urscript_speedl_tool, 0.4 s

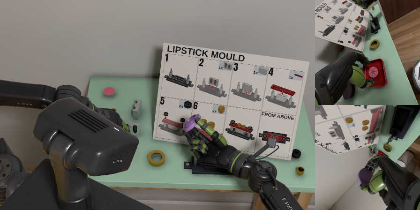R 112 951 889, -70 -57 43, -36 80 48, 50, tips 15 14 124, 24 78 125, 6 78 125, -10 43 56, -22 42 51. L -119 1108 957, 0 100 0, -95 0 -30, 49, tips 15 -15 125, 24 -78 125, 7 -79 126, -10 -40 66, -21 -39 60. Base. Camera 1152, 1 70 71, 100 -2 0

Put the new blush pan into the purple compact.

speedl(in_tool([0.000, 0.000, 0.000, 0.00, 0.00, 0.00]), a=5) # right
rq_move(163) # right
set_thumb([0.000, 0.000, 0.000]) # right
set_index([0.000, 0.000, 0.000]) # right
set_middle([0.000, 0.000, 0.000]) # right
set_ring([0.000, 0.000, 0.000]) # right
set_little([0.000, 0.000, 0.000]) # right
speedl(in_tool([-0.228, -0.055, -0.054, 0.00, 0.00, -0.67]), a=5) # left
rq_move(124) # left
set_thumb([0.000, 0.000, 0.000]) # left
set_index([0.000, 0.000, 0.000]) # left
set_middle([0.000, 0.000, 0.000]) # left
set_ring([0.000, 0.000, 0.000]) # left
set_little([0.000, 0.000, 0.000]) # left
set_base([0.000, 0.000, 0.000])
